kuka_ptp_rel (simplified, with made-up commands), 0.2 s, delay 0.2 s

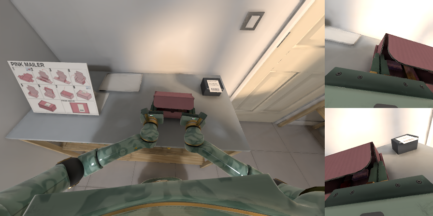R joints 8 27 -46 113 -39 -74 105, 482 -191 877, 97 -21 -16, -22 -98 -5, 2. L joints 32 17 -72 97 -32 -72 108, 518 9 875, 98 -15 -15, -15 -99 4, 2. Torso joints 330. Base. Camera 141 -6 1357, 58 -4 -81, -8 -100 0

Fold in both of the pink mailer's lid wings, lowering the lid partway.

R: PTP_REL {A1 -2.78, A2 0.12, A3 -0.56, A4 2.57, A5 -2.02, A6 -1.09, A7 0.39}
R: GRIP(21.9)
L: PTP_REL {A1 0.08, A2 -0.10, A3 0.01, A4 -0.18, A5 0.01, A6 0.08, A7 0.01}
L: GRIP(0.2)
